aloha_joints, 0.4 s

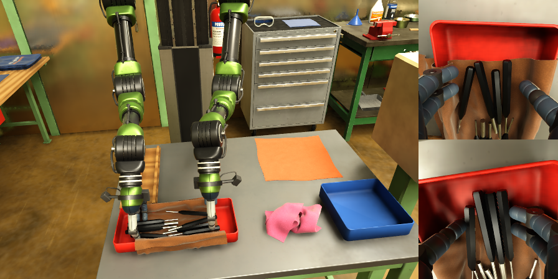R joints -13 38 54 -8 -52 -168, 743 -83 874, 0 0 -100, -100 -6 0, 52, tips 0 -35 145, 12 33 147, -12 35 146. L joints -10 34 67 -9 -64 -166, 717 126 902, -5 0 -100, 100 5 -5, 73, tips 0 47 146, 12 -43 146, -12 -44 146. Torso joints 658. Base. Camera 1353 162 1560, -84 -4 -54, -3 100 -4
[-0.170, 0.585, 1.161, -0.151, -1.110, -2.898, 0.58, 0.000, 0.047, 0.146, 0.012, -0.043, 0.146, -0.012, -0.044, 0.146, -0.224, 0.660, 0.942, -0.136, -0.908, -2.936, 0.41, 0.000, -0.035, 0.145, 0.012, 0.033, 0.147, -0.012, 0.035, 0.146, 0.658, 0.000, 0.000, 0.000]

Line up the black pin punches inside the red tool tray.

[-0.166, 0.578, 1.125, -0.153, -1.060, -2.897, 0.51, 0.000, 0.041, 0.146, 0.012, -0.040, 0.146, -0.012, -0.040, 0.146, -0.224, 0.662, 0.936, -0.137, -0.907, -2.934, 0.29, 0.000, -0.030, 0.144, 0.012, 0.030, 0.146, -0.012, 0.030, 0.146, 0.657, 0.000, 0.000, 0.000]
